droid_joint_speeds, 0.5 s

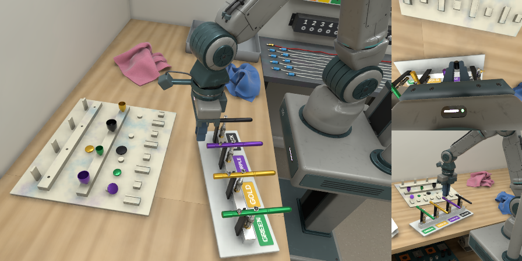R joints -20 20 11 114 -4 46 18, 446 218 910, 0 1 -100, 26 -97 -1, 12. Torso joints 453. Base. Camera 441 654 1341, 3 -72 -70, -99 -13 9

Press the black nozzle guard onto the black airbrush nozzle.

[0.09, -0.02, -0.02, 0.04, 0.01, -0.01, -0.12, 1.00, 0.000, 0.000, 0.000, 0.000]
